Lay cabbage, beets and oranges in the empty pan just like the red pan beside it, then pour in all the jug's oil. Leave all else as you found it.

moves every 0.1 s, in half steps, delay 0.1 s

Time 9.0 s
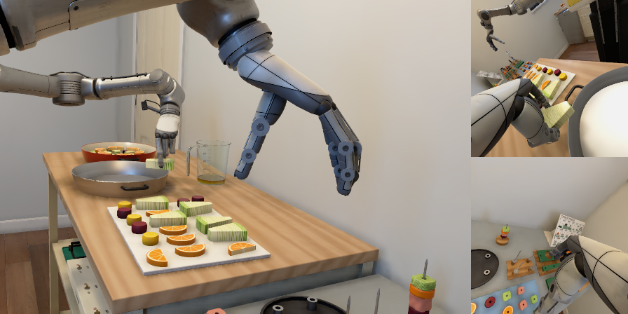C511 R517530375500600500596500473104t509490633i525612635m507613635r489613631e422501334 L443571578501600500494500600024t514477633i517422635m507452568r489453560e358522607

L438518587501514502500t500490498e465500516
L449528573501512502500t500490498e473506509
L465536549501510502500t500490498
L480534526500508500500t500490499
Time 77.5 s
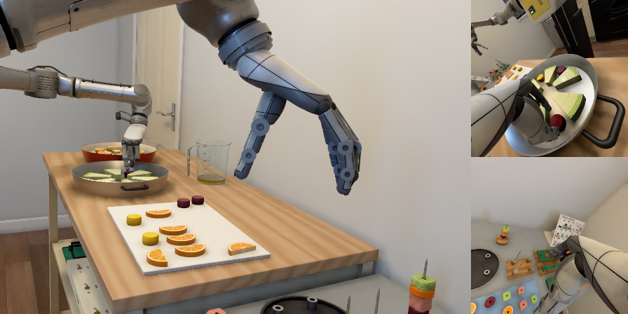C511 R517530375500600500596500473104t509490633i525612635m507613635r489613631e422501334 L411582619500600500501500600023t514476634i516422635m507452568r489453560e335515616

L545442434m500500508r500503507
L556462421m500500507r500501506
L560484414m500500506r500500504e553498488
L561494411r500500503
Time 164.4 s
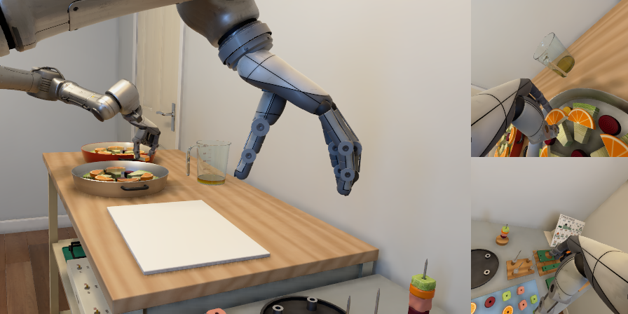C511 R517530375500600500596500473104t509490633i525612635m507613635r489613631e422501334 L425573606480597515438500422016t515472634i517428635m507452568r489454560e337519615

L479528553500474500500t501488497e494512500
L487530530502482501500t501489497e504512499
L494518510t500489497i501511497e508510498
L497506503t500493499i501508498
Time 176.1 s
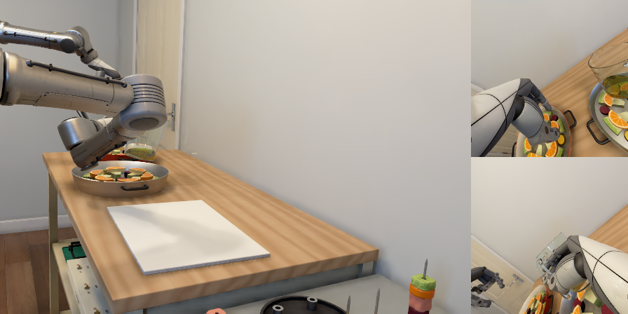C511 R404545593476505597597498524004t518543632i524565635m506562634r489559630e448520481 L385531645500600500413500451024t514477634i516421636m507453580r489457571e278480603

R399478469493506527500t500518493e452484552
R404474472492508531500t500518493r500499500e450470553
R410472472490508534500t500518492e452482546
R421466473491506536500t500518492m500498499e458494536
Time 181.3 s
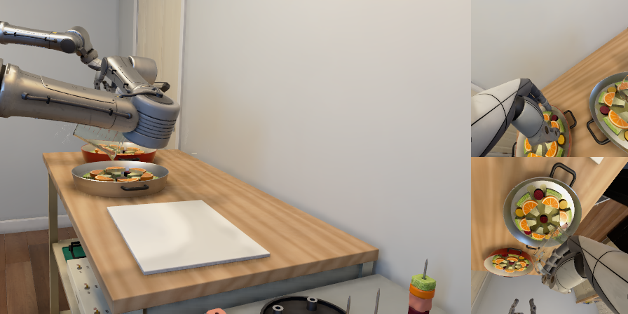C511 R411534593467507594465592481004t517542634i524562635m506563635r489562631e456527468 L385531645500600500413500451024t514477634i516421636m507453580r489457571e278480603

Rt498521491
Rt498521491
Rt498521491
Rt497521491r500494497
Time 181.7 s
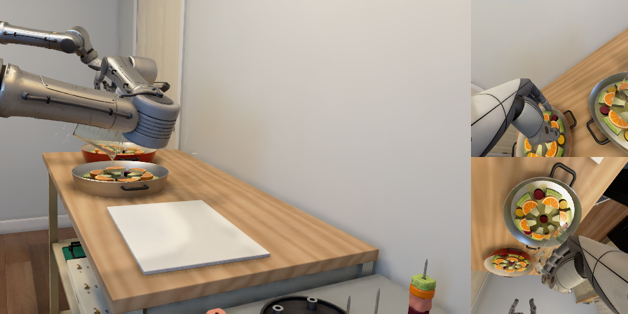C511 R411534593467507594465592481004t517542634i524562635m506563635r489562631e456527468 L385531645500600500413500451024t514477634i516421636m507453580r489457571e278480603

Rt497521491
Rt497521491
Rt497521491r500495498
R499498498t497521491
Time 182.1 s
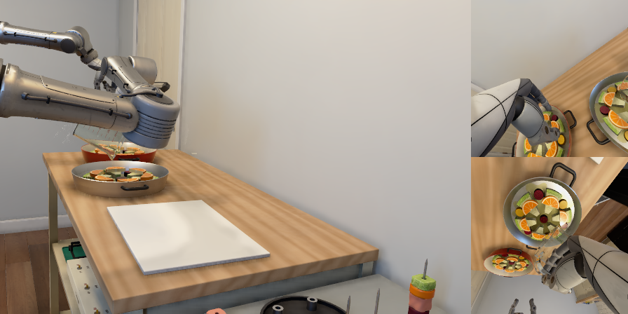C511 R411534593467507594465592481004t517542634i524562635m506563635r488562631e456527468 L385531645500600500413500451024t514477634i516421636m507453580r489457571e278480603

Rt497521491
R499498496t497521491
Rt497521491
Rt497521491
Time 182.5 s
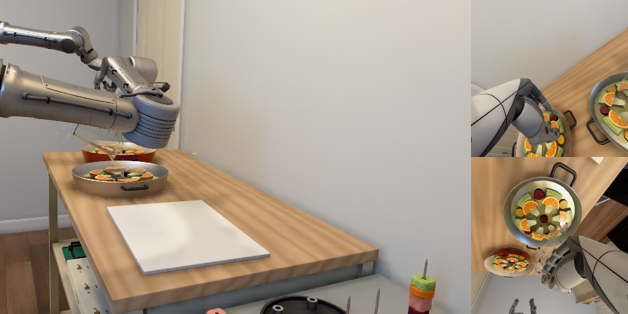C511 R411534593467507594465592481004t517542634i524562635m506563635r488562631e456527468 L385531645500600500413500451024t514477634i516421636m507453580r489457571e278480603

Rt497521491
Rt497521491
Rt497521491
Rt497521491
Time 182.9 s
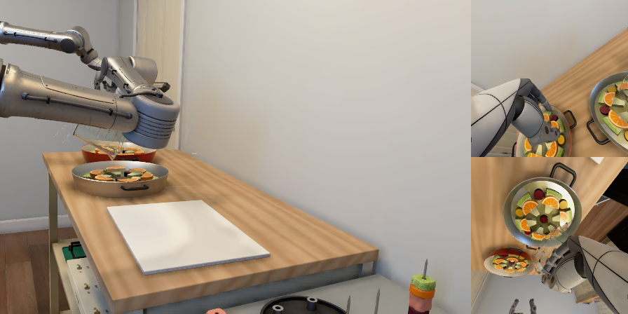C511 R411534593467507594465592481004t517542634i524562635m506563635r488562631e456527468 L385531645500600500413500451024t514477634i516421636m507453580r489457571e278480603

Rt497521491
Rt497521491
Rt497521491
Rt497521491
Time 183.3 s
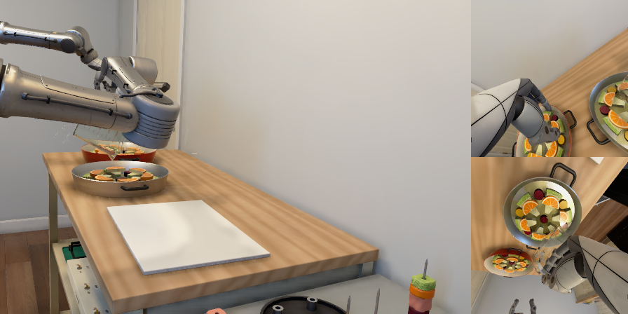C511 R411534593467507594465592481004t517542634i524562635m506563635r488562631e456527468 L385531645500600500413500451024t514477634i516421636m507453580r489457571e278480603

Rt497521491i499488495
Rt497521491
Rt496521491
Rt496521491
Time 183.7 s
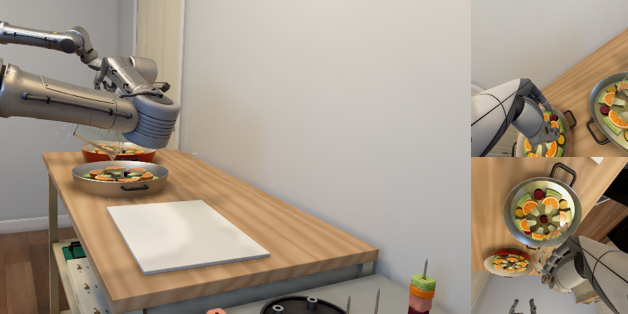C511 R411534593467507594465592481004t517542634i525562635m506563635r488562631e456527468 L385531645500600500413500451024t514477634i516421636m507453580r489457571e278480603

Rt496521491
Rt496521491
Rt496521491
Rt496521491
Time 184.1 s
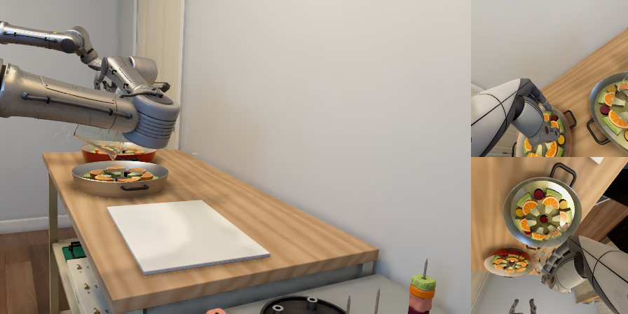C511 R411534593467507594465592481004t517542634i525562635m506563635r488562631e456527468 L385531645500600500413500451024t514477634i516421636m507453580r489457571e278480603

Rt496521491
Rt496521491
Rt496521491
Rt496521491m501497499
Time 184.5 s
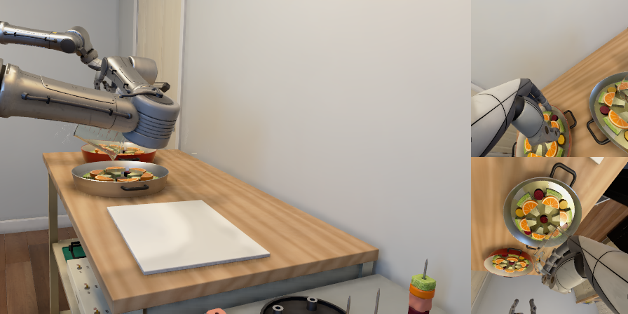C511 R411534593467507594465592481004t517542633i525562635m506563635r488562631e456527468 L385531645500600500413500451024t514477634i516421636m507453580r489457571e278480603

Rt496521491
Rt496521491
Rt496521491
Rt496521491
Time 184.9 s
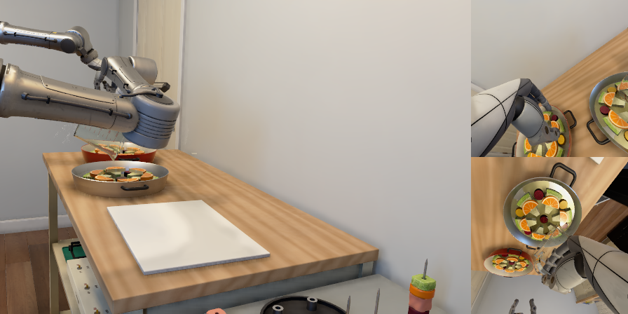C511 R411534593467507594465592481004t517542633i525562635m507563635r488562631e456527468 L385531645500600500413500451024t514477634i516421636m507453580r489457571e278480603

Rt496521491
Rt496521491
Rt496521491
Rt496521491
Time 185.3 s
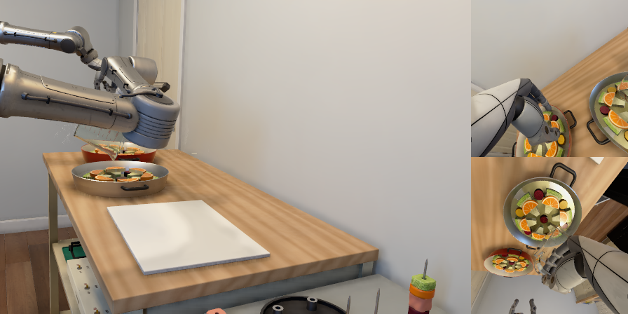C511 R411534593467507594465592481004t517542633i525562635m507563635r488562631e456527468 L385531645500600500413500451024t514477634i516421636m507453580r489457571e278480603

Rt496521491
Rt496521491m499497499r501494497
Rt496521491
Rt496521491
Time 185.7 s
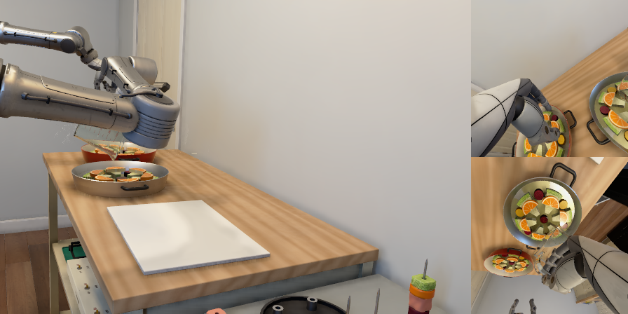C511 R411534593467507594465592481004t517542633i525562635m507563635r489562631e456527468 L385531645500600500413500451024t514477634i516421636m507453580r489457571e278480603

Rt496521491
Rt496521491r499495498
Rt497521491
Rt497521491
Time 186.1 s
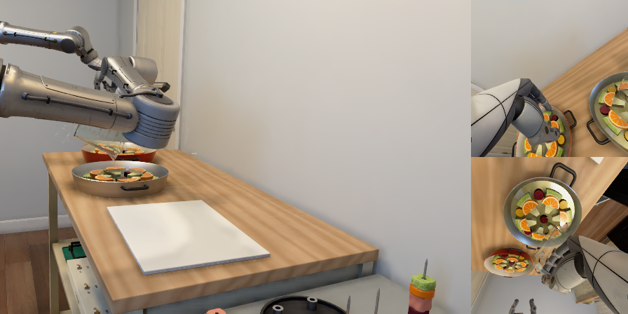C511 R411534593467507594465592481004t517542633i525562635m507563635r489562631e456527468 L385531645500600500413500451024t514477634i516421636m507453580r489457571e278480603

Rt497521491
Rt497521491
Rt497521491r501494497
Rt497521491
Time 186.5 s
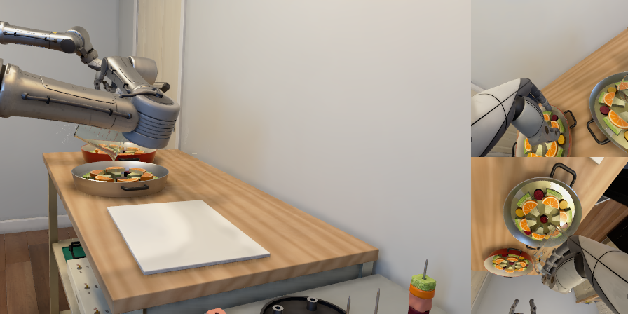C511 R411534593467507594465592481004t517542633i525562635m507563635r488563631e456527468 L385531645500600500413500451024t514477634i516421636m507453580r489457571e278480603

Rt497521491
Rt497521491r500495498
Rt497521491
Rt497521491
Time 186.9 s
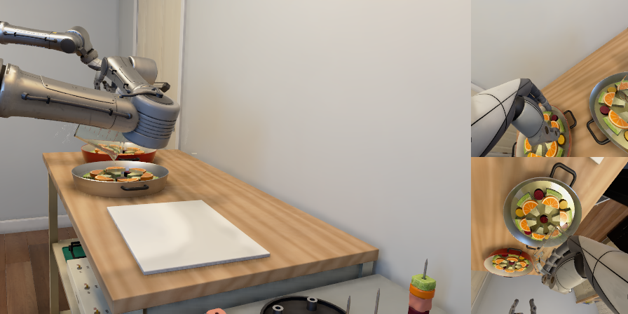C511 R411534593467507594465592481004t517542633i525562635m507563635r490563630e456527468 L385531645500600500413500451024t514477634i516421636m507453580r489457571e278480603

Rt497521491
Rt497521491m500496498
R495496495499500498500t497520491i498489496
R481496491501500489500t496520492
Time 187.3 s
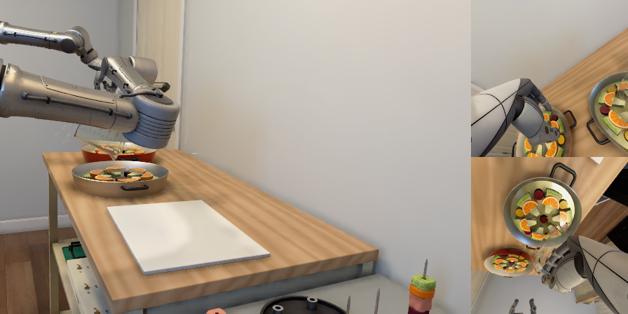C511 R411534593467507594465592481004t517542633i525562635m507563635r489563631e456527468 L385531645500600500413500451024t514477634i516421636m507453580r489457571e278480603

R463494487505500478500t496519492m500497499
R446494483508500467500t496519492i498489496
R435498482510500458500t496519492
R426506480513500447500t496519492
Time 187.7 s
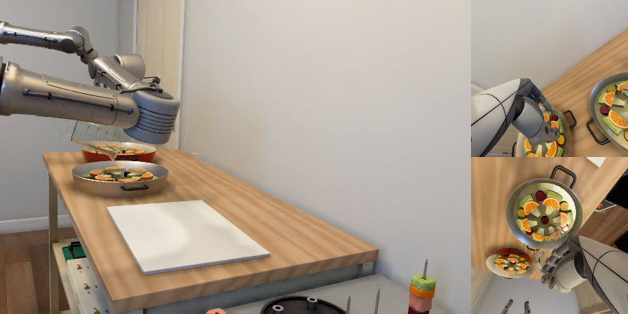C511 R405533591468509594479596484005t517542633i524562635m507563635r489563631e456524469 L385531645500600500413500451024t514477634i516421636m507453580r489457571e278480603

R422510479515500440500t496518493
R422512477517500438500t496518493e467488548
R424506479516500436500t496518493e459482556
R426490478518500433500t496518493
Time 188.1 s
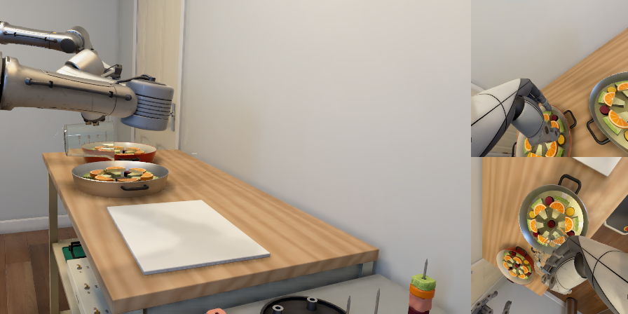C511 R390536587472512595519598493005t517542633i524563635m507563635r489562630e451520476 L385531645500600500413500451024t514477634i516421636m507453580r489457571e278480603

R426480480519500431500t496519493
R431480481518500429500t496519493
R449494487516500429500t496519492m500497499r500497499
R489516499517496431500t496518492i499487495e458462536
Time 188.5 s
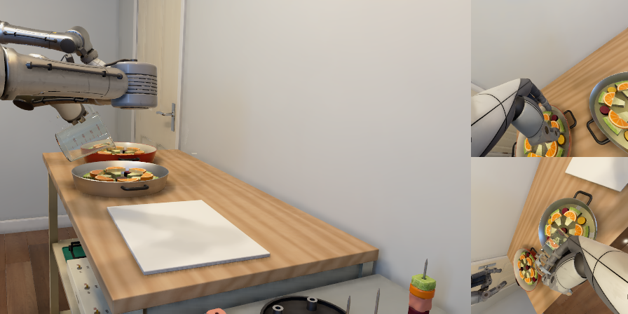C511 R376533584478511597563578505004t517542633i524563635m507563635r489561630e441509489 L385531645500600500413500451024t514477634i516421636m507453580r489457571e278480603

R529534509517494438500t496518492
R555540514516494442500t496518493
R566536516515494448500t496518493i498486495
R574532520514492453500t496518493
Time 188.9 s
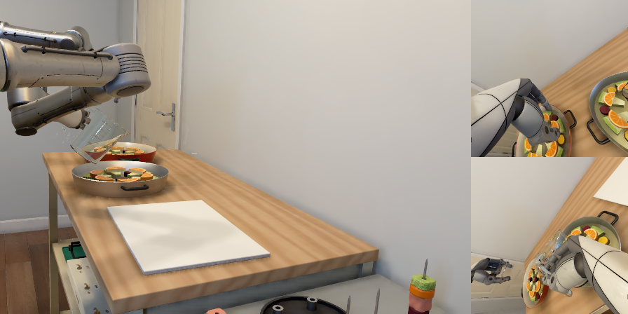C511 R381540586480509597592537516004t517543633i524564635m507563635r489560630e436502493 L385531645500600500413500451024t514477634i516421636m507453580r489457571e278480603

R580526522513492457500t496518493
R589520522511492464500t496518492
R593514523510494468500t496518492i499485494
R598510526509494473500t496518492
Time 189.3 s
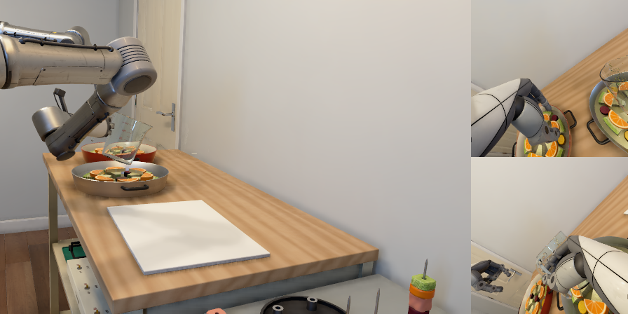C511 R395545591476506597597510523004t517543633i524564636m507562635r489559630e439501490 L385531645500600500413500451024t514477634i516421636m507453580r489457571e278480603

R598506526508492477500t496518493
R600502527507492480500t496518493
R600498527508494483500t496518493
R603494529507494486500t496518492e529530470
